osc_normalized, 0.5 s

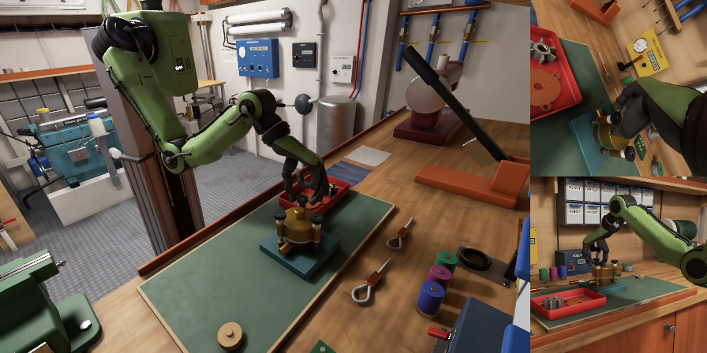R 616 -237 1023, 8 -32 -94, 98 22 0, 29, tips 15 25 124, 24 69 126, 7 68 125, -10 40 66. Camera 772 -700 1347, -41 77 -48, 90 44 -6

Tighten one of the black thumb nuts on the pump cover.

[0.000, 0.000, 0.000, 0.000, 0.000, 0.000, 0.92, 0.000, 0.037, 0.006, 0.000, -0.074, 0.001, -0.001, -0.066, 0.002, 0.000, 0.000, 0.000]
